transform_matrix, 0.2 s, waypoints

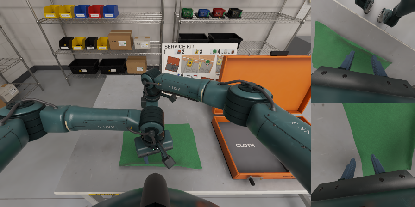R 538 12 68, -4 0 -100, -100 -1 4, 45. L 350 3 72, 2 -3 -100, -26 96 -3, 50. Base. Head 0 43. Camera 112 0 557, 73 0 -68, 0 -100 0
right matrix: 0.006 -0.999 -0.036 0.538 -1.000 -0.006 -0.004 0.012 0.004 0.036 -0.999 0.068; gripper: 0.045
left matrix: -0.965 -0.262 0.021 0.350 -0.262 0.965 -0.028 0.003 -0.013 -0.032 -0.999 0.072; gripper: 0.050
base: 0.000 0.000 0.000
head: -0.002 0.751

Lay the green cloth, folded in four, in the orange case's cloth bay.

right matrix: 0.007 -1.000 -0.025 0.538 -1.000 -0.007 -0.003 0.012 0.003 0.025 -1.000 0.068; gripper: 0.047
left matrix: -1.000 -0.026 0.000 0.349 -0.026 1.000 -0.017 -0.017 0.001 -0.017 -1.000 0.072; gripper: 0.052
head: -0.012 0.749
